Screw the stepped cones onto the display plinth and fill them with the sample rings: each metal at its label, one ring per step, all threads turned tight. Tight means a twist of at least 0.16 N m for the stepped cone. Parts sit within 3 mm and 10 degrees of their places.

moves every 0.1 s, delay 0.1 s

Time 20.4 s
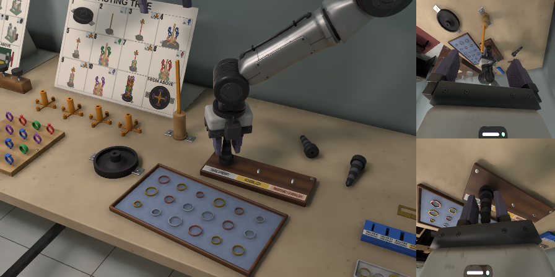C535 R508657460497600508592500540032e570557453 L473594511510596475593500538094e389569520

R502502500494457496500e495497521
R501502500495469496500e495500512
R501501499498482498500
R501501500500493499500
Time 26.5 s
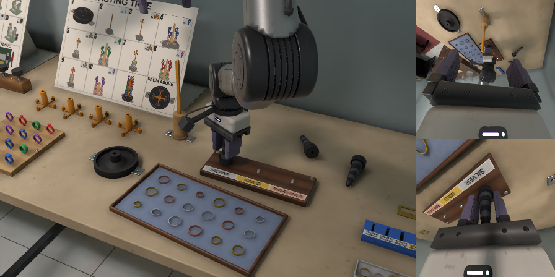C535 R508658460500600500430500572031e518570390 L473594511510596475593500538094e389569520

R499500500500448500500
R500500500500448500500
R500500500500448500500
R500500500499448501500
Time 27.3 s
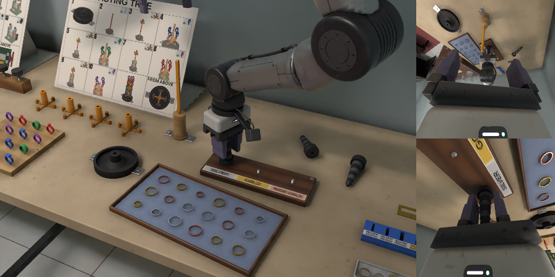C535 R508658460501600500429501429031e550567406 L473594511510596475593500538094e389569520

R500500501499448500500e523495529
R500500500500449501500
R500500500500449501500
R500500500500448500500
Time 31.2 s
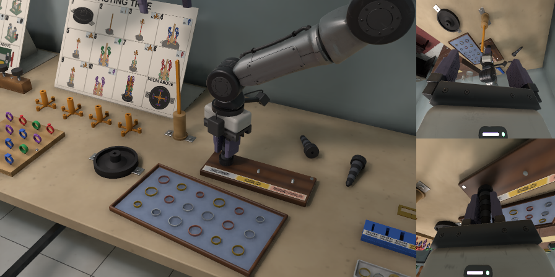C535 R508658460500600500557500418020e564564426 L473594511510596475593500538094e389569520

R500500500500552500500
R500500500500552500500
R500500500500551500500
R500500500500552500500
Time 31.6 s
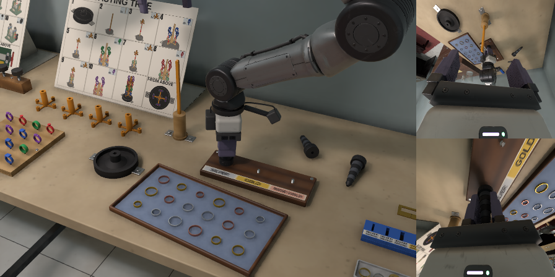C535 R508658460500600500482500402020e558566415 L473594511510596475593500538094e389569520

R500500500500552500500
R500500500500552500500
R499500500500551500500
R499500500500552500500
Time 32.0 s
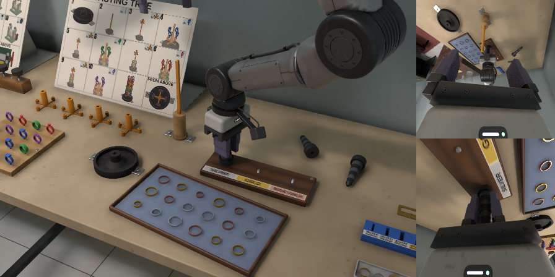C535 R508658460500600500418500443020e548568404 L473594511510596475593500538094e389569520

R499500500500552500500
R499500500500551500500e468503481
R499500500500551500500
R499500500500552500500
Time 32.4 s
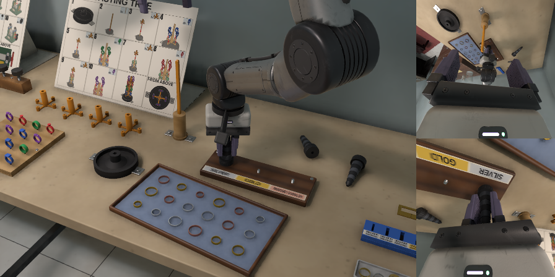C535 R508658460500600500402500518020e533569395 L473594511510596475593500538094e389569520

R499500500500552500500
R499500500500552500500
R499500500500544500500e461501493
R499500500500523500500
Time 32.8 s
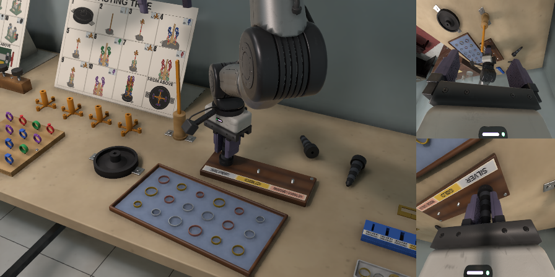C535 R508658460500600500443500582020e515570390 L473594511510596475593500538094e389569520

R499500500500506500500
hold
hold
R499500500500500500511
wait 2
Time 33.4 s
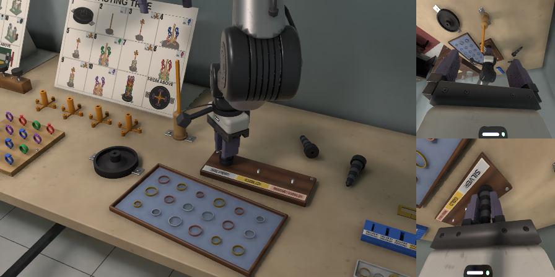C535 R508658460500600500453500588020e513570390 L473594511510596475593500538094e389569520

hold
hold
hold
R500500500500492500500
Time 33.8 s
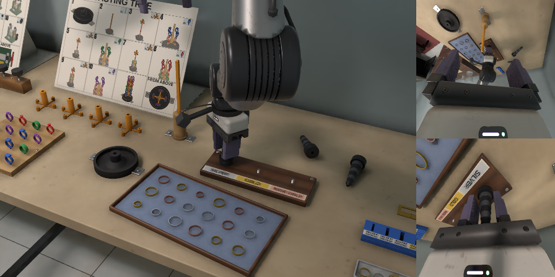C535 R508658460500600500453500588031e513570390 L473594511510596475593500538094e389569520

R500500500500472500500
R501500500500455500500
R501500500500448500500
R500500500500448500500
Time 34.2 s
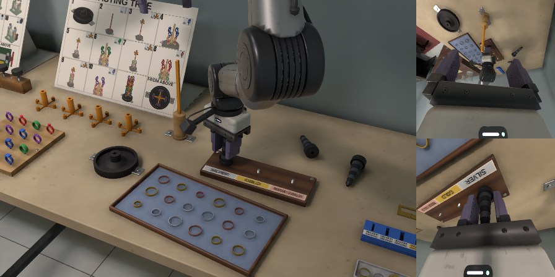C535 R508658460500600500424500565031e523570391 L473594511510596475593500538094e389569520

R500500500500448500500
R500500500500448500500
R501500500499449500500
R500500500499449500500e534496526
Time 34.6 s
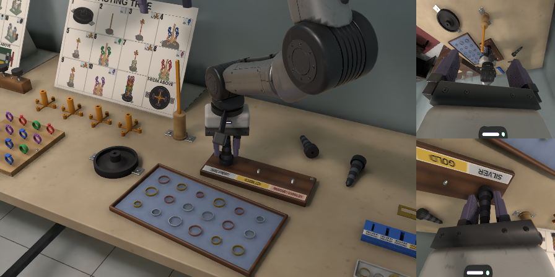C535 R508658460500600501400500491031e540569399 L473594511510596475593500538094e389569520

R500500500500448500500
R501500500500448501500
R500500500499449501500
R500500501500449500500
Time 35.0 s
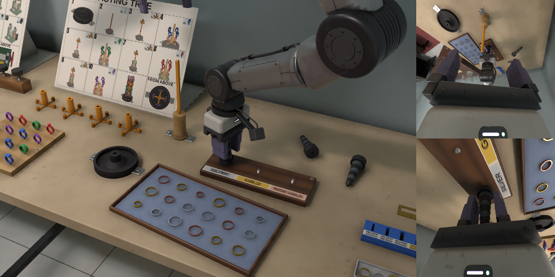C535 R508658460500600500437500423031e554567409 L473594511510596475593500538094e389569520

R500500500500448500500
R500500500499448500500
R500500500499449500500
R500500500500449500500
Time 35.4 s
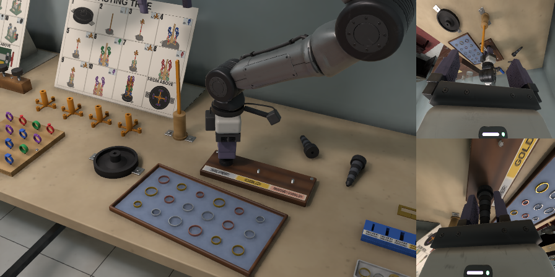C535 R508658460500600500510500401031e562565421 L473594511510596475593500538094e389569520

R500500500500448500500
R500500501500448500500
R500500501499449500500
R500500500499449500500
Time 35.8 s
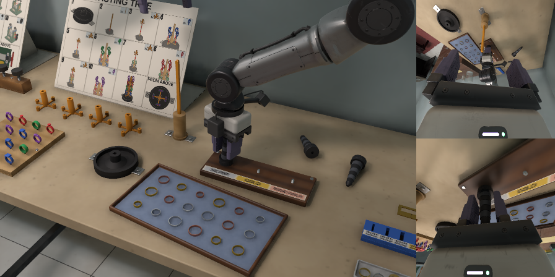C535 R508658460501600501578500437031e566563432 L473594511510596475593500538094e389569520

R499500500500448501500
R500500500500448501500
R500499500499449500500
R500499500499449500500
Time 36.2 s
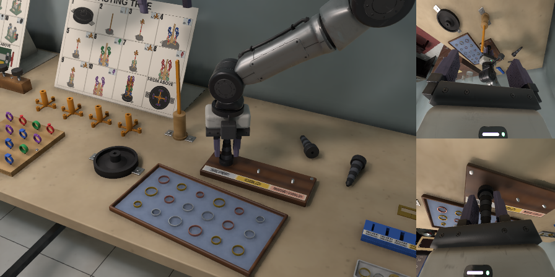C535 R508659460500600500598500521031e569559448 L473594511510596475593500538094e389569520

R500500500500449500500
R500500500500457500500
R500500501500476500500
hold
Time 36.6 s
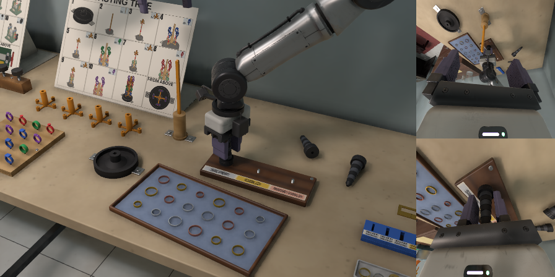C535 R508658460500600500563500578031e568557459 L473594511510596475593500538094e389569520

hold
hold
R500500500500501500469
hold
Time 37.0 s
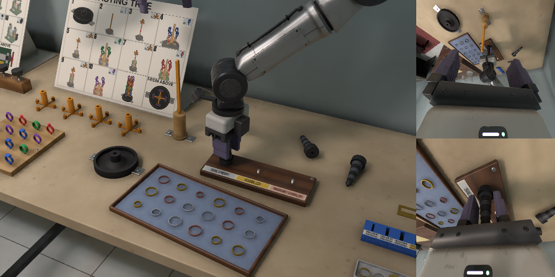C535 R508658460500600500561500579031e568557460 L473594511510596475593500538094e389569520

hold
hold
hold
hold
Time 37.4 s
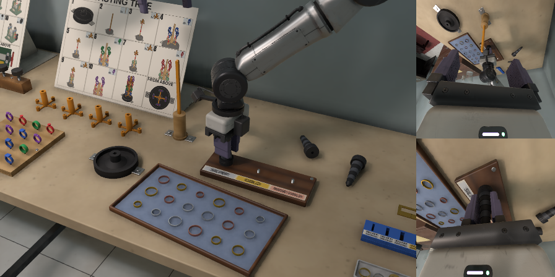C535 R508658460500600500562500579020e568557459 L473594511510596475593500538094e389569520

R500500500500508500500
R500500500500528500500
R499500500500545500500
R499500500500551500500
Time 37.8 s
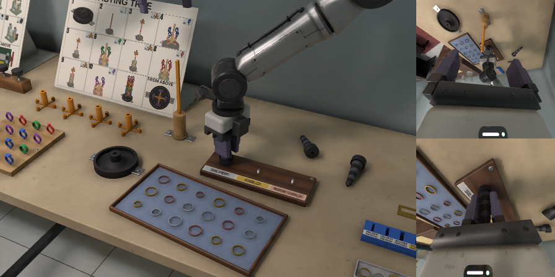C535 R508658460500600500575500566020e569558456 L473594511510596475593500538094e389569520

R499500500500552500500
R499500500500552500500
R500500500500552500500
R500500500500552500500
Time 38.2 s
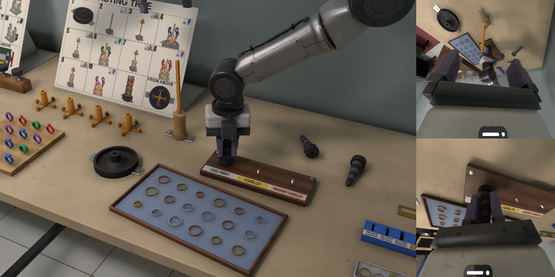C535 R508658460500600500599500483020e568561438 L473594511510596475593500538094e389569520

R500500500500552500500
R500500500500552500500
R500500500500552500500
R500500500500552500500
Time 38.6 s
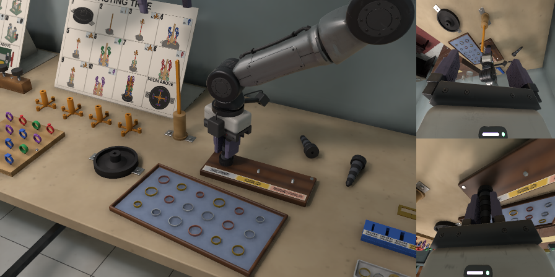C535 R508658460500600500557500418020e564564426 L473594511510596475593500538094e389569520

R500500500500551500500
R500500500500551500500
R500500500500552500500
R500500500500552500500
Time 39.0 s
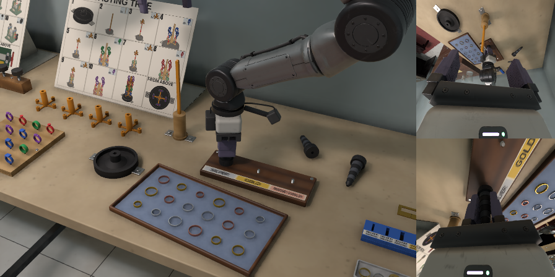C535 R508658460500600500493500400020e560565417 L473594511510596475593500538094e389569520

R500500500500552500500
R500500500500552500500
R500500500500552500500
R499500500500551500500e474504479
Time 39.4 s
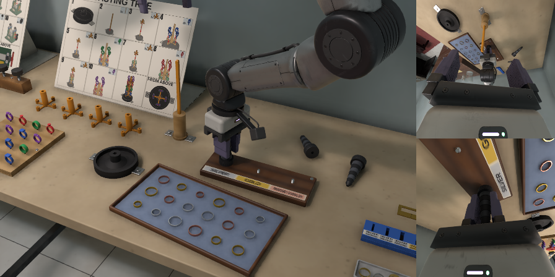C535 R508659460500600500424500436020e550567406 L473594511510596475593500538094e389569520

R499500500500551500500
R499500500500552500500
R499500500500552500500
R499500500500551500500
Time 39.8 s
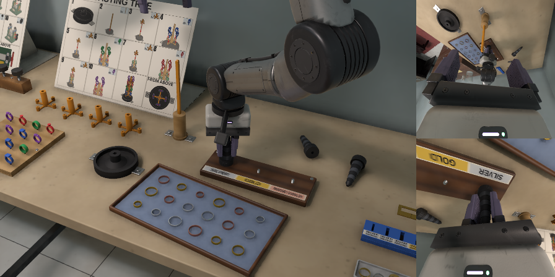C535 R508659460500600500400500509020e537569397 L473594511510596475593500538094e389569520

R499500500500551500500
R499500500500552500500
R499501500500544500500e462501493
R499501500500523500500
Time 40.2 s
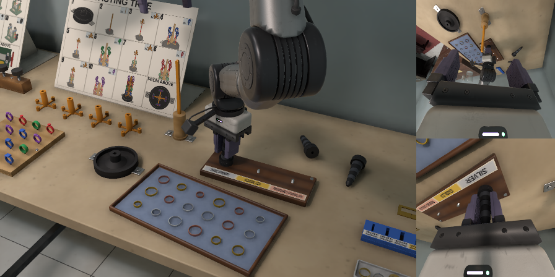C535 R508659460500600500436500577020e518570391 L473594511510596475593500538094e389569520

hold
hold
R499500500500499500511
hold
hold
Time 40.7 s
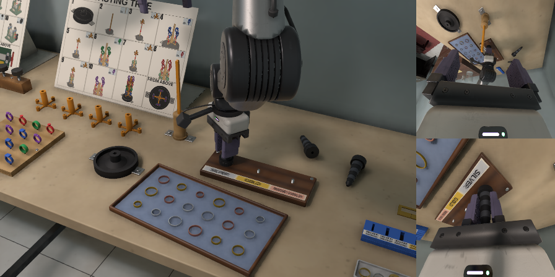C535 R508659460500600500454500589020e513570390 L473594511510596475593500538094e389569520

hold
hold
R500500500
R500500500500499500500
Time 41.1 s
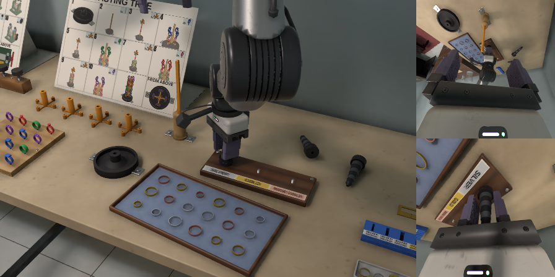C535 R508659460500600500453500588031e513570390 L473594511510596475593500538094e389569520

R500500500500482500500
R500500501500461500500
R501500501500451500500
R500500500500448500500
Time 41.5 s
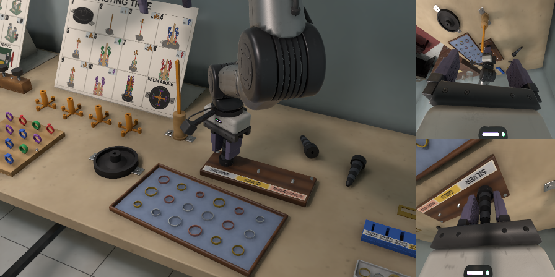C535 R508659460500600500423500564031e521570391 L473594511510596475593500538094e389569520

R500500500500448500500
R501500500500449500500
R500500500500449500500
R500500500499448500500
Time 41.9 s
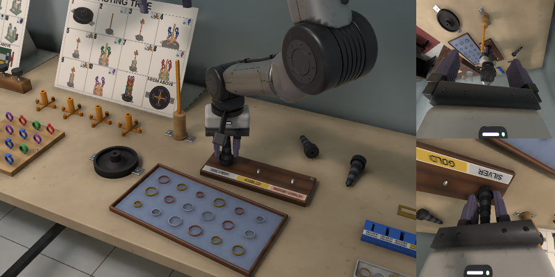C535 R508659460500600500400500491031e538569398 L473594511510596475593500538094e389569520

R500500500499448500500
R501500500500449501500e529495527
R500500500500449501500
R501500501500449500500
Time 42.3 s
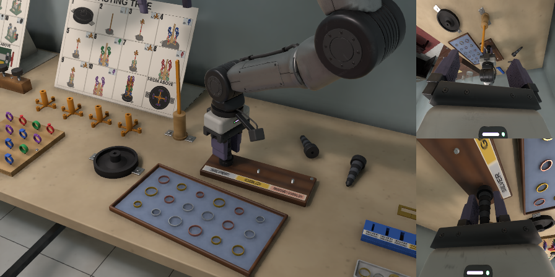C535 R508659460500600500444500417031e555567411 L473594511510596475593500538094e389569520

R499500500499448500500
R500500499499448500500
R500500500500449500500
R500500500500448500500
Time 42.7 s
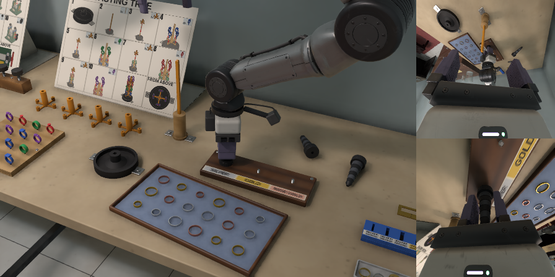C535 R508659460500600500510500401031e560565419 L473594511510596475593500538094e389569520

R500500501499448500500
R500500501499448500500
R500500500500449501500
R500500500500449501500
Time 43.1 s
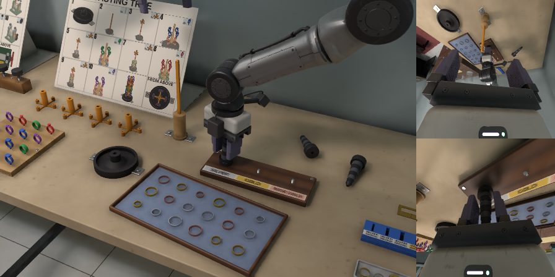C535 R508659460500600500578500437031e566563431 L473594511510596475593500538094e389569520

R500499500500449500500
R499499500500448500500
R500500500499448500500
R500500501499449500500
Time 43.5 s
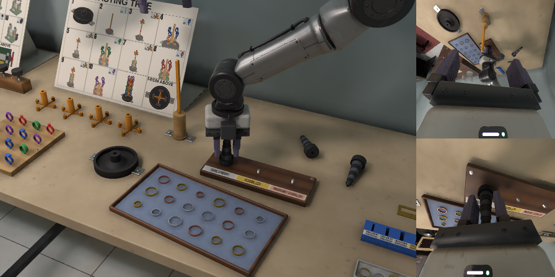C535 R508659460500600500599500511031e569560443 L473594511510596475593500538094e389569520

R500500501500449500500
R500500500500450500500
R500500500500466500500
R500500500500486500500
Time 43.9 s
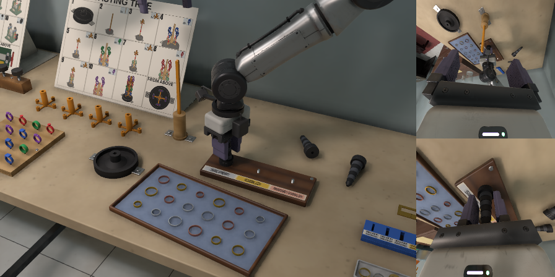C535 R508659460500600501566500575031e568558457 L473594511510596475593500538094e389569520

hold
hold
hold
hold
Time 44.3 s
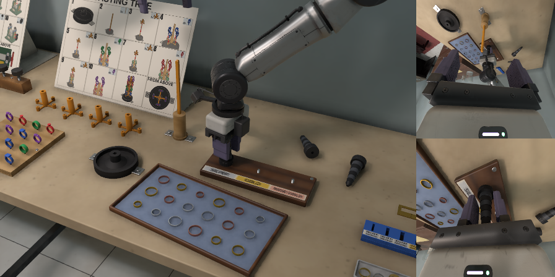C535 R508659460500600500561500579031e568557460 L473594511510596475593500538094e389569520

R500500500499501500469
hold
R500500501500500500500
hold
hold
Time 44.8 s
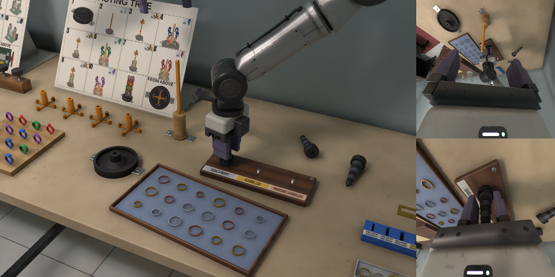C535 R508659460500600500562500579027e568557460 L473594511510596475593500538094e389569520

hold
hold
hold
R500500500500508500500
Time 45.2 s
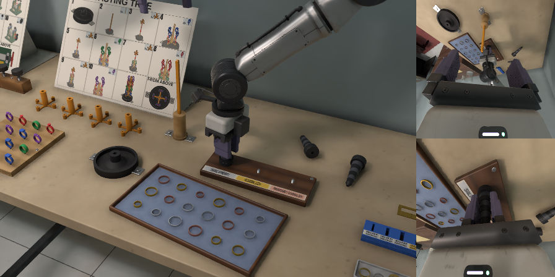C535 R508659460500600500562500579020e568557460 L473594511510596475593500538094e389569520

R500500500500528500500
R500500500500545500500
R500500500500552500500
R500500500500552500500
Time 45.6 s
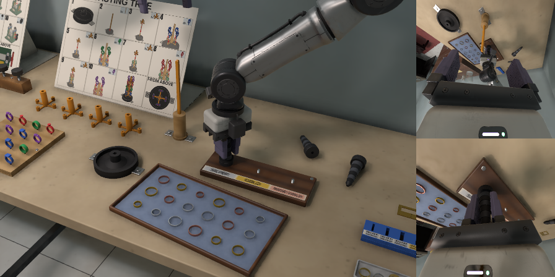C535 R508659460500600500595500532020e569559449 L473594511510596475593500538094e389569520

R500500500500551500500
R500500500500552500500
R500500500500552500500
R500500500500551500500
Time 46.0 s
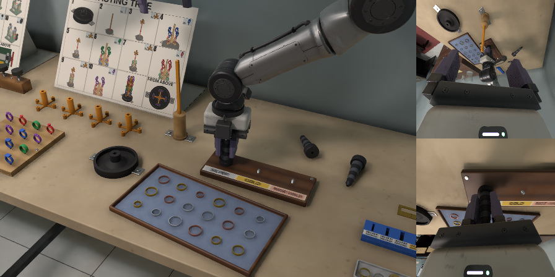C535 R508659460500600500593500464020e568561438 L473594511510596475593500538094e389569520

R500500500500551500500
R500500500500552500500
R500500500500552499500
R500500500500552499500
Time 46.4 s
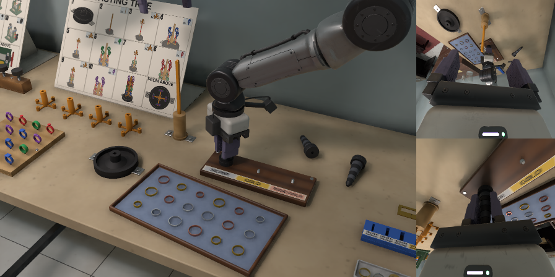C535 R508659460500600500531500405020e563564423 L473594511510596475593500538094e389569520

R500500500500552500500
R500500500500552500500
R500500500500552500500
R500500500500551500500
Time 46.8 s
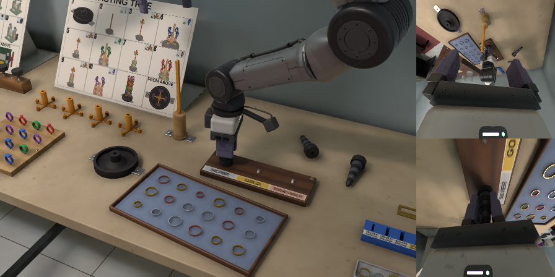C535 R508659460500600500454500411020e555567412 L473594511510596475593500538094e389569520

R499500500500552500500
R499500500500551500500e477504478
R499500500500552500500
R499500500500552500500
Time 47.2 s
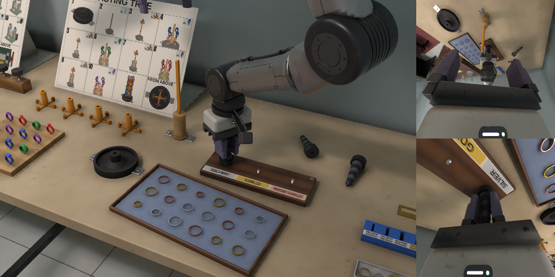C535 R508659460500600500405500470020e545568402 L473594511510596475593500538094e389569520

R499500500500552500500
R499500500500551500500
R499500500500551500500
R499500500500552500500
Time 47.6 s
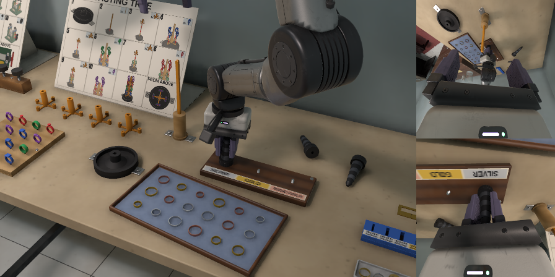C535 R508659460500600500411500546020e528570393 L473594511510596475593500538094e389569520

R499500500500552500500e456501489
R499500500500543500500
R499500500500523500500
R499500500500507500500
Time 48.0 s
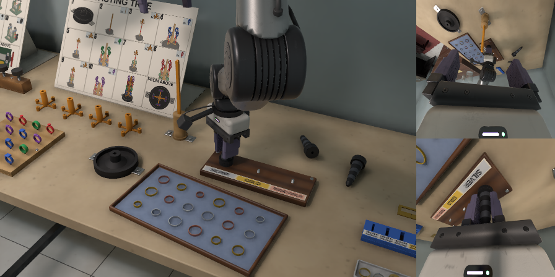C535 R508659460500600500453500588020e513570390 L473594511510596475593500538094e389569520

hold
hold
R499500500500499500511
hold
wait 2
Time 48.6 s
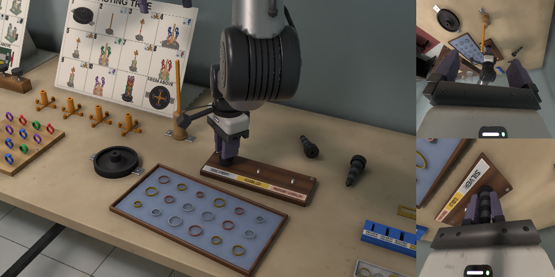C535 R508659460500600500453500588020e513570390 L473594511510596475593500538094e389569520

hold
hold
R500500500500492500500
R500500500500472500500
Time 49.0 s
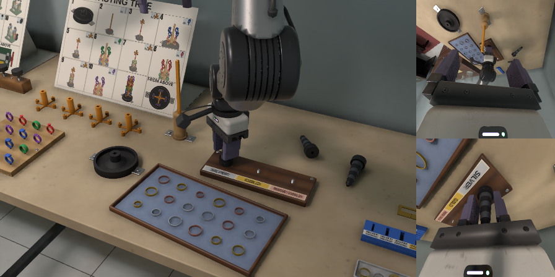C535 R508659460500600500453500588031e513570390 L473594511510596475593500538094e389569520

R501500500500455500500
R502500500500449500500
R500500500500448500500e546498517
R500500500500448500500
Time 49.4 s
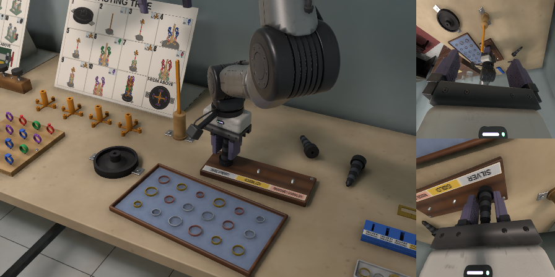C535 R508659460500600500408500539031e533569395 L473594511510596475593500538094e389569520

R501500500500448500500
R500500500500448500500
R500500500499448500500
R500500500499449501500
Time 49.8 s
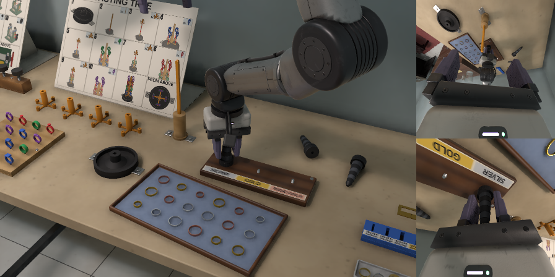C535 R508659460501600501408501462031e548568404 L473594511510596475593500538094e389569520

R501500501500449501500
R500500500500449500500
R500500500500448500500
R500500500499448500500
